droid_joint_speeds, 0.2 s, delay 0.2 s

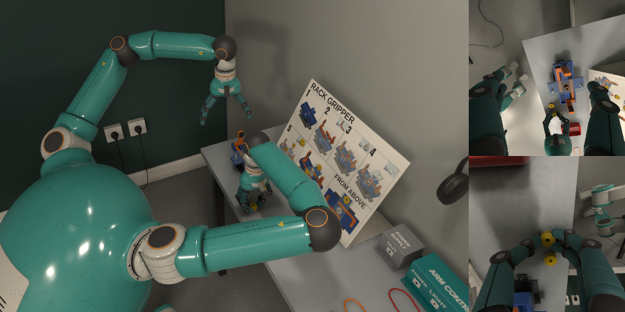R joints 127 76 -79 122 104 -87 -86, 446 -166 26, -1 0 -100, -94 33 1, 13, tips 0 -16 145, 12 15 147, -12 13 146. L joints 156 50 -97 79 -57 93 23, 548 62 173, -1 0 -100, 82 -58 -1, 126, tips 0 75 145, 12 -74 147, -12 -74 147. Torso joints 269. Base. Camera -137 -699 946, 51 53 -68, 72 -69 0

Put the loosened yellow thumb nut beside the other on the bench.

[0.00, -0.01, 0.00, 0.00, 0.00, 0.00, 0.02, 1.00, 0.000, 0.000, 0.000, 0.000, 0.000, 0.000, 0.000, 0.000, 0.000, -0.07, -0.45, -0.03, -0.43, 0.02, -0.09, 0.47, 0.00, 0.000, 0.000, 0.000, 0.000, 0.000, 0.000, 0.000, 0.000, 0.000, 0.000, 0.000, 0.000, 0.00]
